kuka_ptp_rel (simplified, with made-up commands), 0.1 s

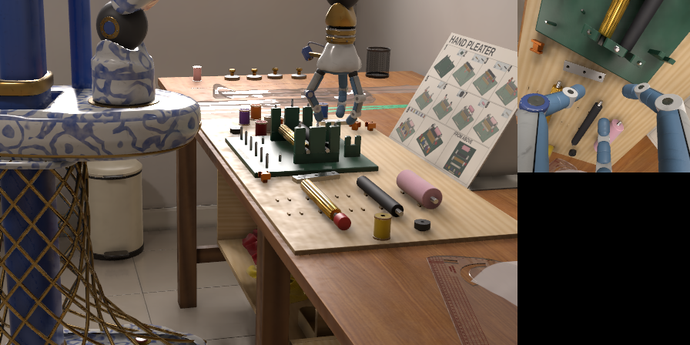R joints 23 33 3 94 -2 53 -31, 520 -175 942, 0 0 -100, 98 21 -1, 56, tips 0 -36 146, 31 18 147, -31 18 147. Torso joints 535. Base. Camera 325 -1908 1338, 2 96 -29, 100 -2 2

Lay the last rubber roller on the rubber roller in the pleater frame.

PTP_REL {A1 1.45, A2 3.13, A3 -0.04, A4 -4.47, A5 0.07, A6 1.33, A7 -1.94}
GRIP(55.7)
